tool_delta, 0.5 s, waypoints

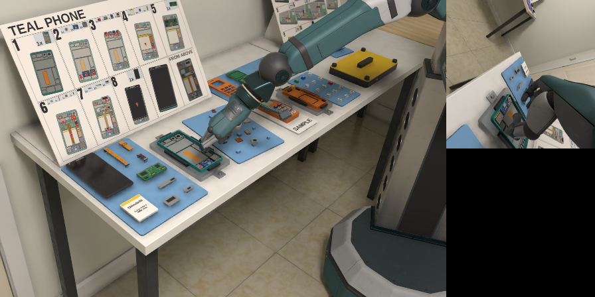R 16 644 911, -31 91 28, -68 0 -73, 19, tips 17 23 107, 17 70 108, 6 44 74. Base. Camera 1507, 4 58 81, 100 -7 0

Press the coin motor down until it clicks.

R499500500500500500504t550544490i504557502m497553552
